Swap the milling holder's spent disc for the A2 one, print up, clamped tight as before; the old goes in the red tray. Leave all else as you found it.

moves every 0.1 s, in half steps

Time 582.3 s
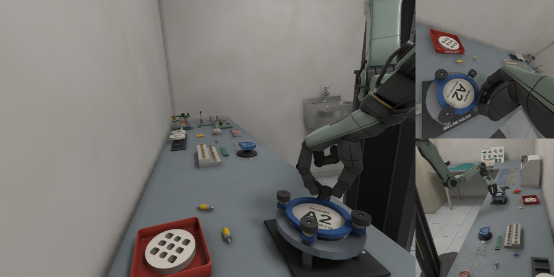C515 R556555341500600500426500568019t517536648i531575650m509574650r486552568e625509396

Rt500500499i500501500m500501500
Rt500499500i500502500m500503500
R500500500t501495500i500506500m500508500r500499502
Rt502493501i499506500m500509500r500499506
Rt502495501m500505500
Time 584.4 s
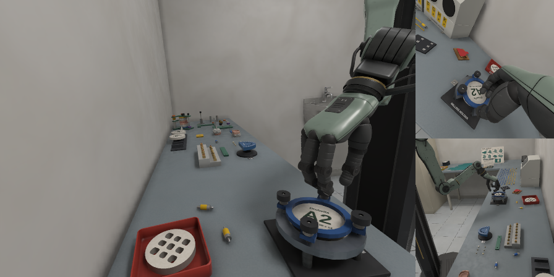C515 R556548334501600501405501468032t519530649i530582650m508582650r487549579e632514413

R501500489497434501500
R501500489497434501500
R500500488498436499500
R500502488498436499500
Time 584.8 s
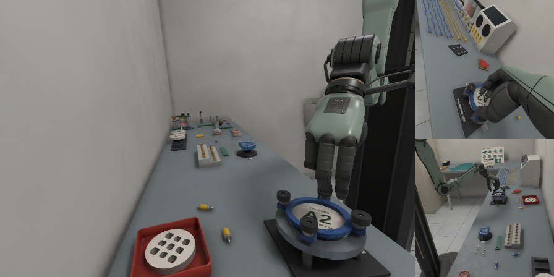C515 R556548331500600501432500427032t519530649i530582650m508582650r487549579e632514416

R500502488498436499500
R500500488500436500500
R500500488500434500500
R501500487499432497500
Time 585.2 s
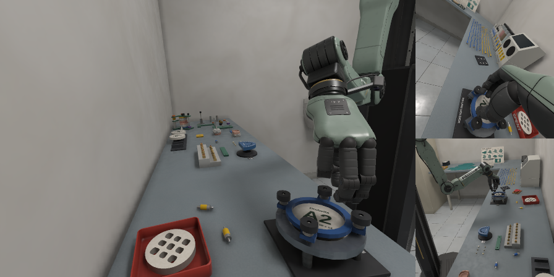C515 R557548329499600501477500403032t519530649i530582650m508582650r487549579e625513412

R501500487499430497500
R501500487499424497500
R501500487501420498500
R500500484501416498500
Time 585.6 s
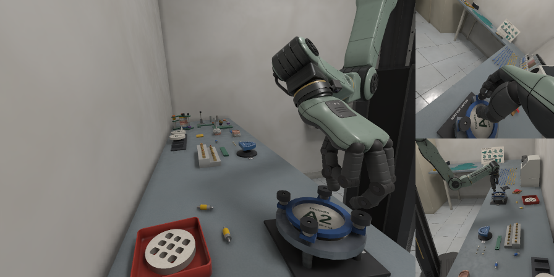C515 R557548325499600500535500406032t519530649i530582650m508582650r487549579e611507404

R501500482501412498500
R501500482501414498500
R501500482501420498500
R503502483501426498500
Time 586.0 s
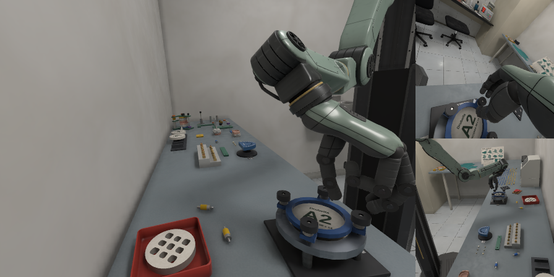C515 R557549321500600500584500446032t519530649i530582650m508582650r487549579e596496390

R502506485500432500500
R501508487500440500500
R501510489500444500500
R502518492500456500500
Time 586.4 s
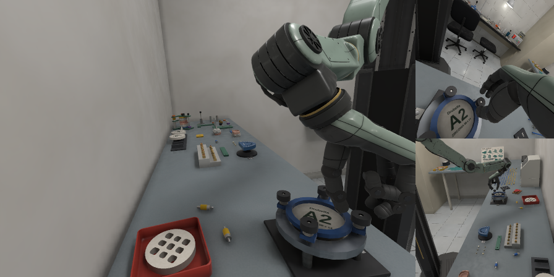C515 R557551319500600500599500489032t519530649i530582650m508582650r487549579e588483377

R500528496500480500500
R500526500t500503500i500497500m500496500
R499512502t500505500i500495500m500495500
Rm500495500
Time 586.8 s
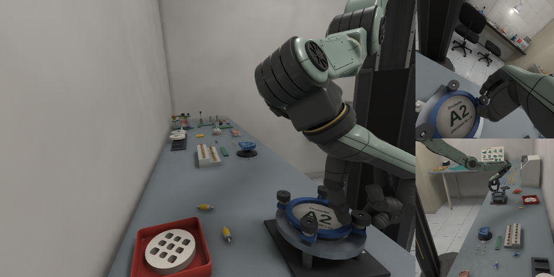C515 R557555319501600500600499494025t519534649i530578650m508578650r487549579e586478373

Rt500504500i500495500m500495500
Rt500504500i500495500m500499500
Rt500504500i500495500
Rt500499500i500497500
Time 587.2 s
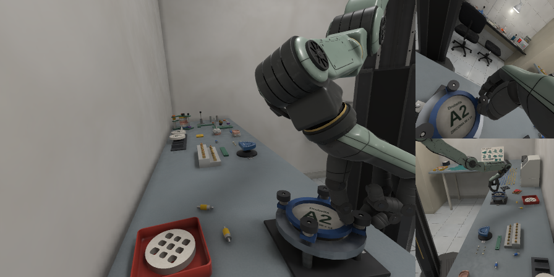C515 R557555319500600500600500494020t519537649i531574651m508578650r487549579e586478373

Rt501508498i499496499m500493498r500500499
Rt502515495i499493497m500490496r500500496
Rt501513496m500491497
Rt501515495i499493497r500500496
Rt501518494i499492497m499490496r500500497
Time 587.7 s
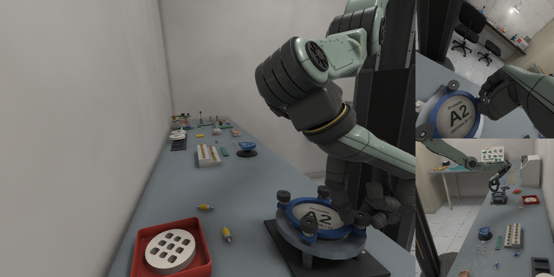C515 R557556319500600500600500494017t520538648i531573649m509576650r487549575e586478373

Rr500500497
Rm499489496r500501497
Rt502518494i498491497r500501497
R500498500500512500500t502519494r500501497
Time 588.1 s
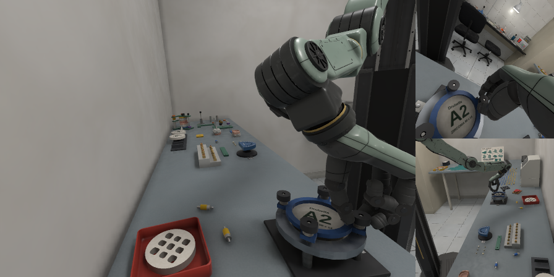C515 R557556319500600500600500494016t520539648i531573649m508575650r487550571e586478373

R500500500500534500500r500501497
R500500500500554500500t502520493i498490497m500489495
R500498500500566500500t503520493r500501498
R500498500500564500500t505524491i498488496m500487494r500501499
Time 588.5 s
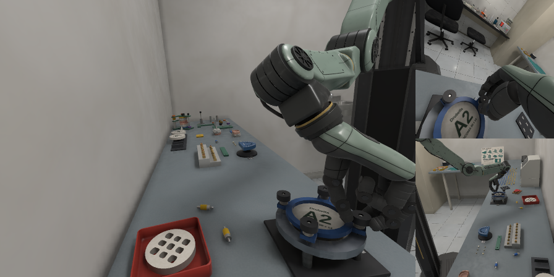C515 R557556319500600500591500458015t517539648i531572649m508576650r487551568e591489383

R500498500500546500500t507524492m499486494
R498498499499532502500i497489496
R498498499499528502500
R498498499498528499500
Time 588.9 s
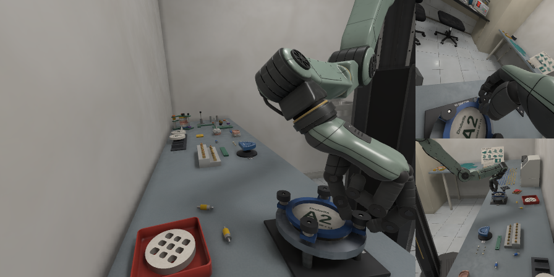C515 R558556319500600500574500433015t515540648i531571649m508576650r487551568e597496390

R500500500500490500500t509524491
hold
hold
hold
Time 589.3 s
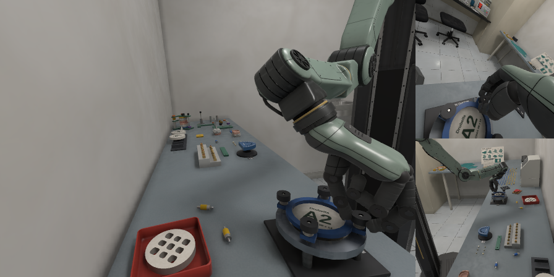C515 R557556319500600500578500437015t517540648i531572649m507575650r487551568e596495389

hold
R500498500500518500500t509524491
R498498499500536500500
R498498499500548500500
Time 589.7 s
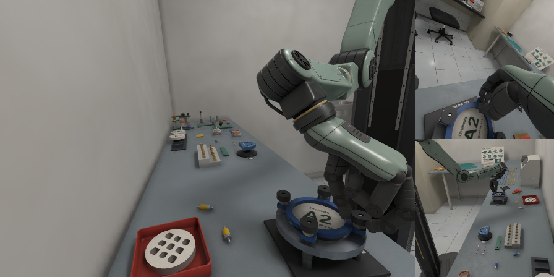C515 R557556319501600501569500427015t517540648i531572649m508575650r487551568e599498392

R500498500500556500500
R498498499499554502500
R498498499499546502500t508518494i498491497m500490496
R498498499499528502500t503506499i499497499m500496499
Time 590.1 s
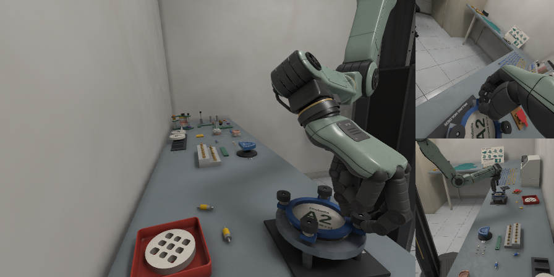C515 R558556319501600500536500407015t516540647i531572649m508576650r487551568e608505399

Rt501500500i500501500m500499500
Rt501499500m500500499
R497500498500502500500i499501500m500500499
Rt501500500i499500500m500501500
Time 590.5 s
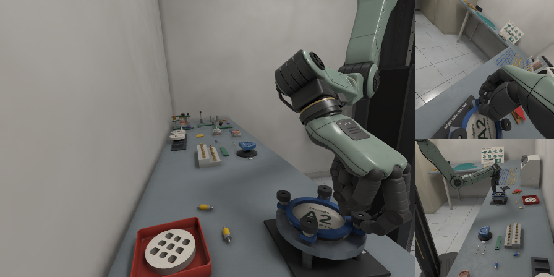C515 R558555319501600500532500405020t516537648i532575650m508577650r487551568e609506400

R499500502t501498499i499502499m500503500
Rt502494500i499506499m500506500r500499503
Rt503493501i499507500m500504500r500498507
Rt502495501r500497508
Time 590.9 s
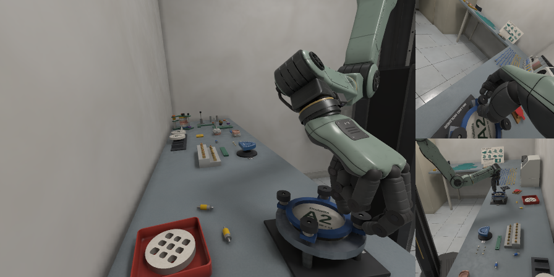C515 R557555319500600500532500405030t518532648i530581649m508581650r487550571e609506400

Ri500502501r500498508
Ri500499500
Rr500500503
hold
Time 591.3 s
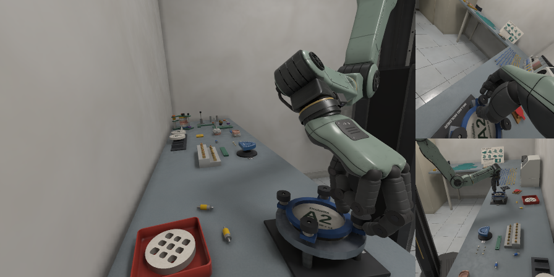C515 R557555319500600500532500405032t519530648i530582650m508582650r487548579e609506400

Rr500500501
R500498500
R500484500
R495470504
R473468524
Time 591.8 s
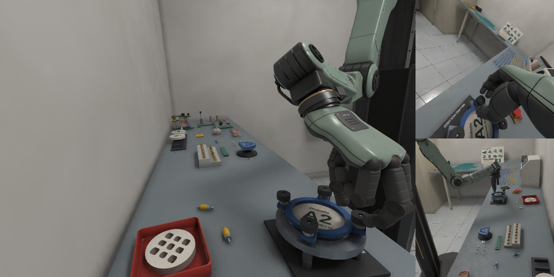C515 R556551320500600500532500405032t519530648i530582650m508582650r487548579e609505400

R447472546
R423484562
R414498571500498500500
R422512564
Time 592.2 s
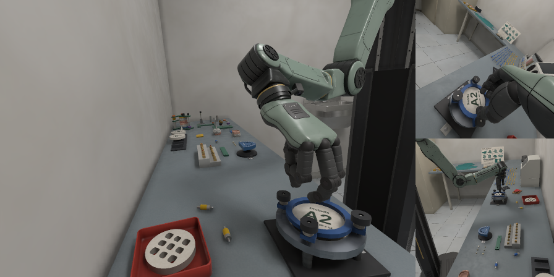C515 R540549334500600499533499405032t519530648i530582650m508582650r487548579e600503403

R437522550
R465530529
R490534510t501501500i500499500m500498500
R500522500t501504500i500496500m500495500
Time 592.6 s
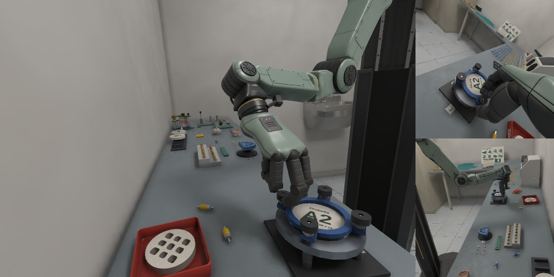C515 R533555339501600500533499405031t519531648i530581650m508581650r487548580e595500404

Ri500496500
Rt500504500i500496500m500495500
Rt500503500i500495500m500495500
Rt500503500m500499500
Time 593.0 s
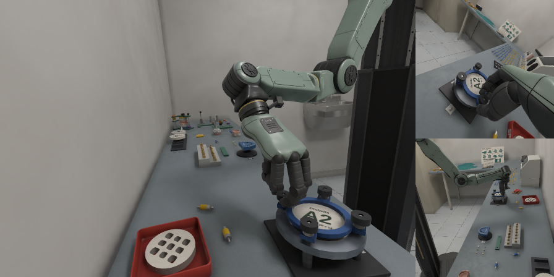C515 R533556339500600500533500405022t520535648i531577650m508576650r487548580e595501404

Rt500503500i500501500
Rt500501500
Rt500508498i499494498m500493498r500500499
Rt501518495i499488497m500488496r500500497
Rt502518494i499487497m500488495r500500496
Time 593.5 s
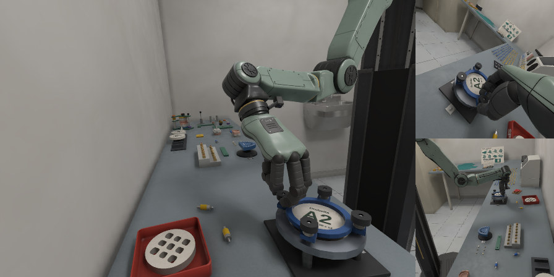C515 R533556339500600500533500405018t520538648i531576650m508575650r487548578e595501404

Rt502519494m499488495
Rt503522492i498488496r500500496
Rt502519494i498489497
Rt503522493i498488496m500488495r500500497
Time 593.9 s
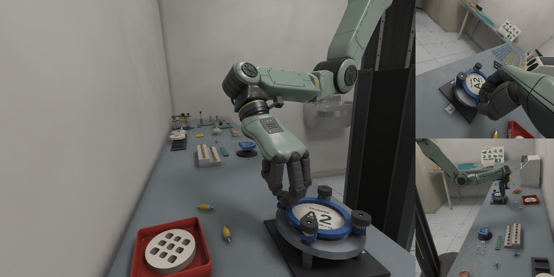C515 R533556339500600500533500405017t519539648i531575650m508574650r487548574e595501404

R500500500502504501500t503524491i498486495m500487494r500501497
R500500500502524501500r500501497
R502498501500546500500r500501497
R502498501500562500500r500501497
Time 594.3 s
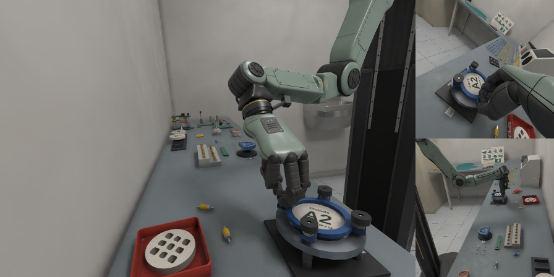C515 R533556339500600500515500401016t519538648i532574650m508574650r487549570e600504406

R502500501500568500500
R502498501499552502500
R502498501499532502500t504524491r500502499
R500498500500524500500
